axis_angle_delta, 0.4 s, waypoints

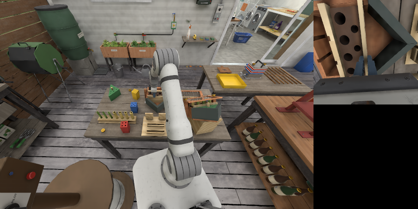R 661 -54 105, 0 0 -100, -95 32 0, 8. Base. Head -17 50. Camera -2 127 789, 62 -19 -76, -29 -96 0

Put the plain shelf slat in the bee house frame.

position: 0.0 0.1 -0.3; rotation: -0.62 -0.73 0.27 0.1; gripper: 1.8
base: 0.0 0.0 0.0
